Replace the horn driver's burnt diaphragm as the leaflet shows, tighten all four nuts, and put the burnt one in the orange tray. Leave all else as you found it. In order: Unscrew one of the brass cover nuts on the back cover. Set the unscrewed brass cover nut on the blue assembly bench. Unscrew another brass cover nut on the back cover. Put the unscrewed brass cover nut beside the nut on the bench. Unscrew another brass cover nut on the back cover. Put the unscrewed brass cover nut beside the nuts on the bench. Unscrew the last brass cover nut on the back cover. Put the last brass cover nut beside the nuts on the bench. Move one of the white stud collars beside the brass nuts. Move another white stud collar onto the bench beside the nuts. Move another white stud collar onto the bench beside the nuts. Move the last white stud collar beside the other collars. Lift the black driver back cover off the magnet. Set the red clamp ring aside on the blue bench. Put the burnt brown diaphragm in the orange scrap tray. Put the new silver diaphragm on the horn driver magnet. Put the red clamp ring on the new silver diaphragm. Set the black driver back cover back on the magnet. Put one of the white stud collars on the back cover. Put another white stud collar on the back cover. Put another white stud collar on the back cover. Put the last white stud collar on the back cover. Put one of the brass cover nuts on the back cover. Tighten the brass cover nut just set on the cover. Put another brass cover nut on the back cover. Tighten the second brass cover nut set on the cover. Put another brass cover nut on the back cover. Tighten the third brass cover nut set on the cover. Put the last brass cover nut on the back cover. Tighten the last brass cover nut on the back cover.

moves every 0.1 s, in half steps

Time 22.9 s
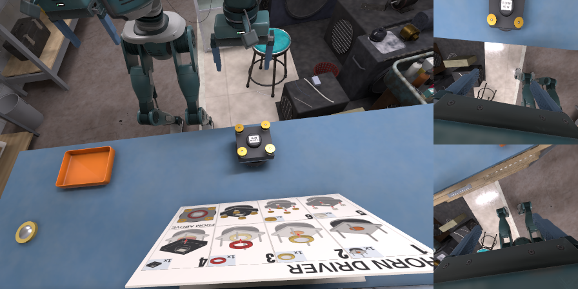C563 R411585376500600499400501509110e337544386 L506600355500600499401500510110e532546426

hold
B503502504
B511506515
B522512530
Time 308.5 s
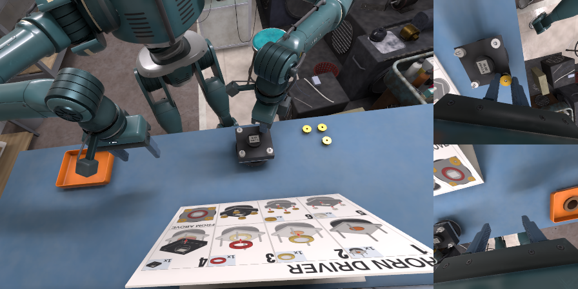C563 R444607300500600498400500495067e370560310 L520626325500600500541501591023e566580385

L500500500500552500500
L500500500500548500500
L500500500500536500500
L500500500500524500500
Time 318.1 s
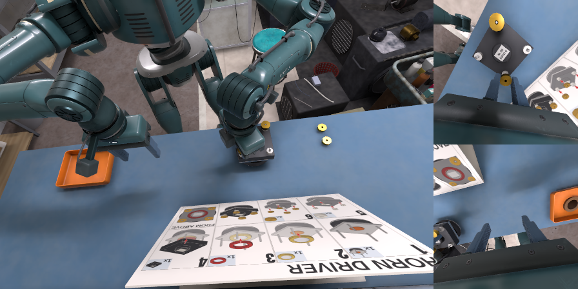C563 R444607300500600498400500495067e370560310 L504623306500600500545500411024e547584366

L500512500
L500510500
hold
hold
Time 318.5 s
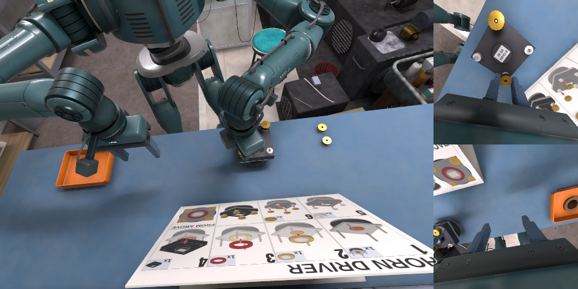C563 R444607300500600498400500495067e370560310 L504626306499600499545500411024e547585366

L500504500500546500500
L500504500500594500500
L500504500500614500500e503488500
L502504499500614500500
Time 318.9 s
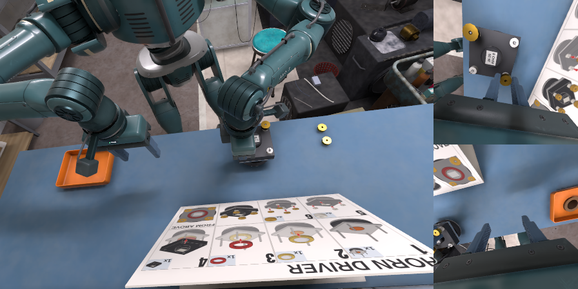C563 R444607300500600498400500495067e370559310 L503626306499600499493499400024e547584366

L502504499500614500500
L502504499500614500500
L502504499500614500500
L502504499500614500500e502490499
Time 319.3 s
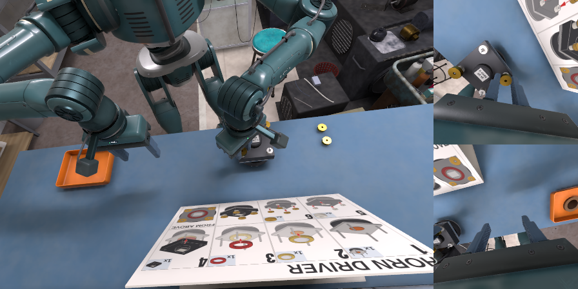C563 R444607300500600498400500495067e370559310 L503626306500600500421499439024e547583366

L502504499500614500500
L502504499500614500500
L502504499500614500500e503490500
L502504499500614500500
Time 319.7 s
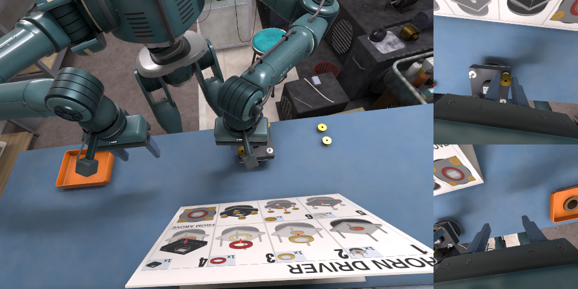C563 R444607300500600498400500495067e370560310 L503626306500600500402500519024e548580366

L502504499500614500500
L502504499500614500500
L502504499500612500500
L502504499501614502500e501492502
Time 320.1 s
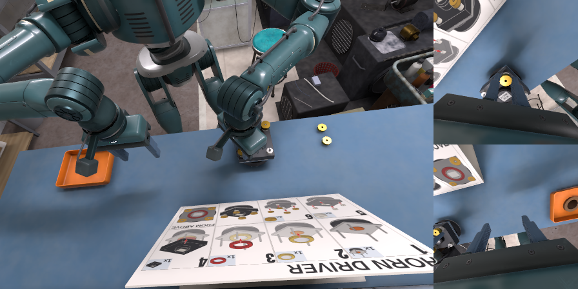C563 R444607300500600498400500495067e370560310 L503626306500600499449501586024e548580366

L502504499501614502500
L502504499500612500500
L502504499500614500500
L502504499500614500500
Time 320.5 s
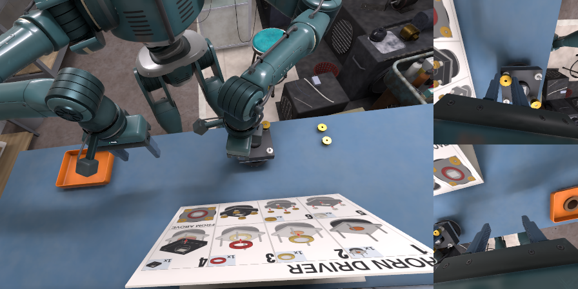C563 R444607300500600498400500495067e370559310 L503626306499600500530500595024e548578366

L502504499500614500500e504490502
L502504499500614500500
L502504499500612500500
L502504499500614500500
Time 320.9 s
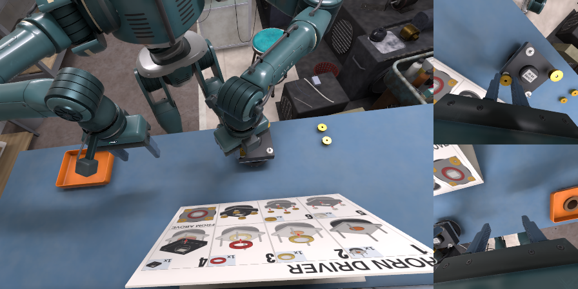C563 R444607300500600498400500495067e370560310 L503626306500600500587500550024e548577366

L502504499500614500500
L502504499500606500500e500496500
L502504499500566500500
hold
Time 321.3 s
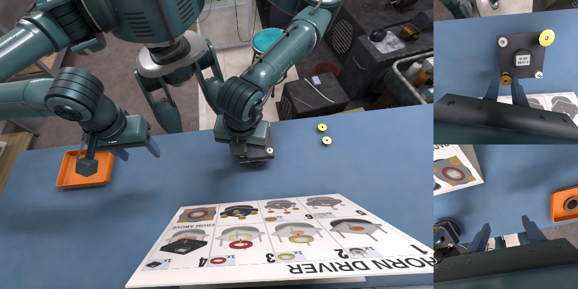C563 R444607300500600498400500495067e370559310 L503626306500600500596500472024e548576366

hold
hold
L500500500
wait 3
L502500499500500500510
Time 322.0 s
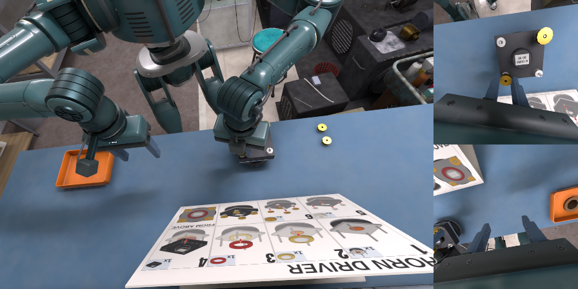C563 R444607300500600498400500495067e370559310 L503626306500600500596500471024e548576366

L500500500500500500507
L500500500
hold
L500502500500482500500
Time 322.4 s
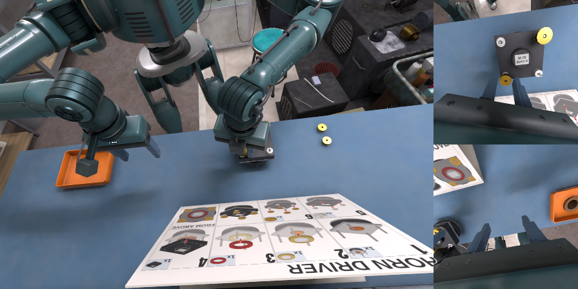C563 R444607300500600498400500495067e370559310 L504626306500600500596500471031e548576366

L500502500500436500500
L500502500500398500500
L500502500500384500500
L500502500500384500500e500500500
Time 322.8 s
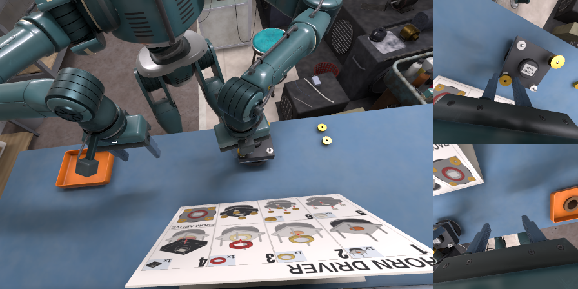C563 R444607300500600498400500495067e370559310 L504626306500600500594500534031e548578366

L500500500500382500500
L500498500500380500500
L500500500500382500500
L500500500499382498500e499502498
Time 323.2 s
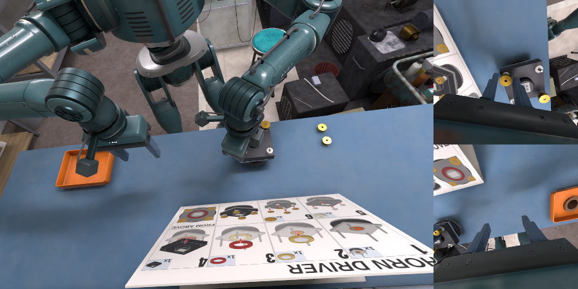C563 R445607300500600498400500495067e370559310 L504626306499600499533501594031e548579367

L498500501502382499500
L500500500500382500500
L500500500500382500500
L500500500500382500500e499500498
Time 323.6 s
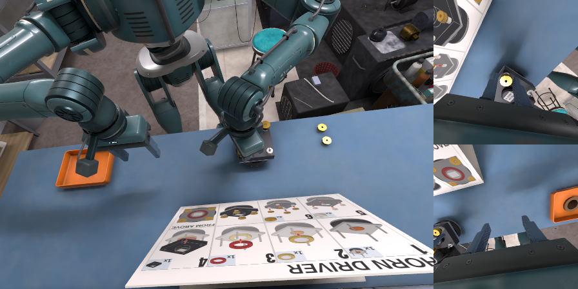C563 R444607300500600498400500495067e370559310 L504626306500600499449500586031e548580366

L500500500500382500500
L500500500500382500500
L500500500500380500500
L500500500500382500500
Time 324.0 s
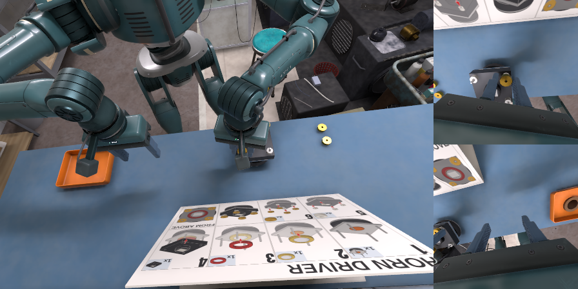C563 R444607300500600498400500495067e370559310 L504626306500600499401500514031e548581366

L500500500500382500500e499502498
L500500500500382500500
L500498500500380500500
L498500501500382500500
